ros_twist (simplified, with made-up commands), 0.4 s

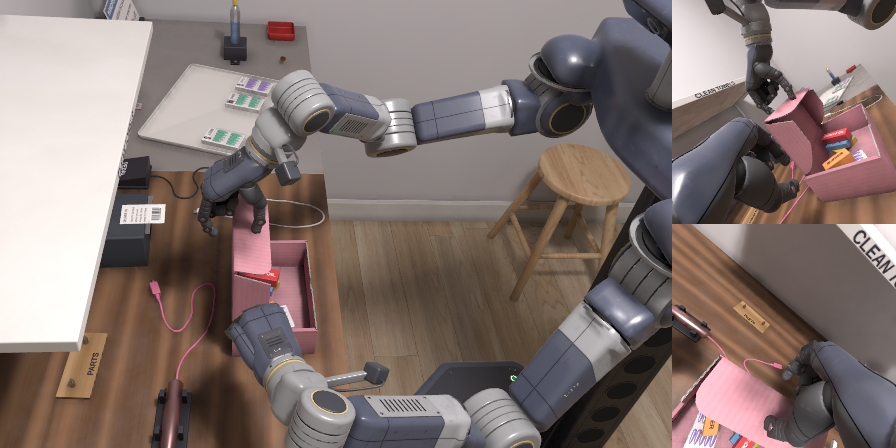R 641 7 194, -9 0 -100, 100 2 -9, 32, tips 15 14 124, 15 79 125, 7 43 74, -10 41 66, -21 39 59. L 603 163 131, 21 -55 -81, -29 75 -59, 10, tips 15 -29 124, 15 -64 125, 6 -44 74, -10 -40 66, -21 -39 60. Base. Camera 622 748 904, -13 -72 -68, -99 9 10

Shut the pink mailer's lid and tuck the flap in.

right_twist: {linear: {x: -0.005, y: 0.001, z: -0.003}, angular: {x: 0.00, y: 0.00, z: 0.00}}
right_gripper: {position: 0.028}
right_thumb: {thumb_x: 0.000, thumb_y: 0.010, thumb_z: 0.000}
right_index: {index_x: 0.000, index_y: -0.010, index_z: 0.000}
right_middle: {middle_x: 0.000, middle_y: 0.000, middle_z: 0.000}
right_ring: {ring_x: 0.000, ring_y: 0.000, ring_z: 0.000}
right_little: {little_x: 0.000, little_y: 0.000, little_z: 0.000}
left_twist: {linear: {x: 0.000, y: 0.000, z: 0.000}, angular: {x: 0.00, y: 0.00, z: 0.00}}
left_gripper: {position: 0.010}
left_thumb: {thumb_x: 0.000, thumb_y: 0.000, thumb_z: 0.000}
left_index: {index_x: 0.000, index_y: 0.000, index_z: 0.000}
left_middle: {middle_x: 0.000, middle_y: 0.000, middle_z: 0.000}
left_ring: {ring_x: 0.000, ring_y: 0.000, ring_z: 0.000}
left_little: {little_x: 0.000, little_y: 0.000, little_z: 0.000}
cmd_vel: {linear: {x: 0.000, y: 0.000}, angular: {z: 0.000}}
